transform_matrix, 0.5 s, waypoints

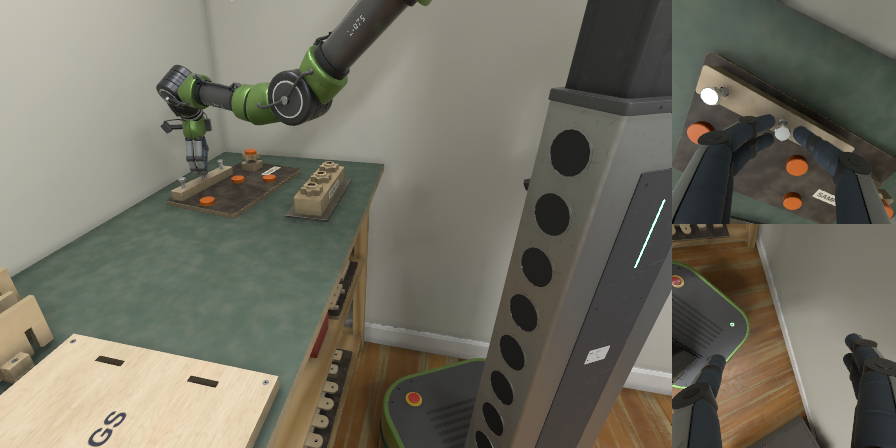R 197 -210 767, 38 -11 -92, 69 -63 36, 126, tips 0 -75 146, 12 74 147, -12 74 147. L 579 636 888, 0 0 -100, 97 -25 0, 20, tips 0 19 146, 12 -18 147, -12 -18 147. Base. Camera -505 572 1241, 85 -26 -47, -29 -96 0
right matrix: 0.616 0.692 0.376 0.197 0.772 -0.626 -0.113 -0.210 0.158 0.360 -0.920 0.767; gripper: 0.126; thumb: 0.000 -0.075 0.146; index: 0.012 0.074 0.147; middle: -0.012 0.074 0.147
left matrix: 0.251 0.968 0.000 0.579 0.968 -0.251 0.002 0.636 0.002 0.000 -1.000 0.888; gripper: 0.020; thumb: 0.000 0.019 0.146; index: 0.012 -0.018 0.147; middle: -0.012 -0.018 0.147
base: 0.000 0.000 0.000

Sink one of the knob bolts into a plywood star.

right matrix: 0.616 0.691 0.377 0.197 0.771 -0.626 -0.112 -0.210 0.159 0.360 -0.919 0.767
left matrix: 0.251 0.968 0.001 0.579 0.968 -0.251 0.002 0.636 0.002 0.000 -1.000 0.888; gripper: 0.000; thumb: 0.000 0.011 0.145; index: 0.012 -0.009 0.147; middle: -0.012 -0.012 0.146
